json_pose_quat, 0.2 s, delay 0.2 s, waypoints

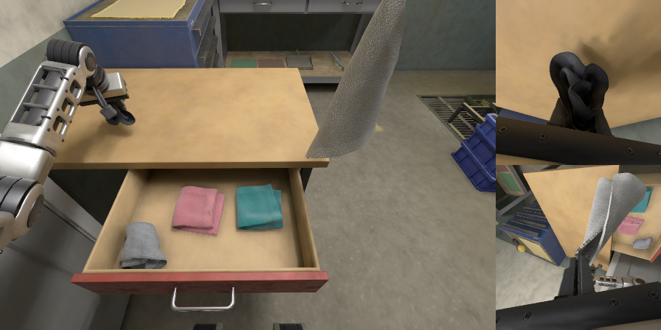R 463 -204 1188, 49 51 -70, -82 -1 -57, 3. L 653 374 866, 49 17 -86, -33 94 0, 25. Base. Head 0 49. Camera 118 0 1229, 66 0 -75, 0 -100 0
{"right": {"position": [0.463, -0.204, 1.188], "rotation": [0.383, -0.709, 0.591, -0.026], "gripper": 0.003}, "left": {"position": [0.653, 0.374, 0.866], "rotation": [0.264, -0.163, 0.950, 0.046], "gripper": 0.025}, "base": [0.000, 0.000, 0.000], "head": [-0.001, 0.851]}

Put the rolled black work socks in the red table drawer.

{"right": {"position": [0.464, -0.203, 1.187], "rotation": [0.383, -0.710, 0.591, -0.026], "gripper": 0.000}, "left": {"position": [0.636, 0.364, 0.885], "rotation": [0.256, -0.136, 0.956, 0.035], "gripper": 0.023}, "head": [-0.003, 0.853]}
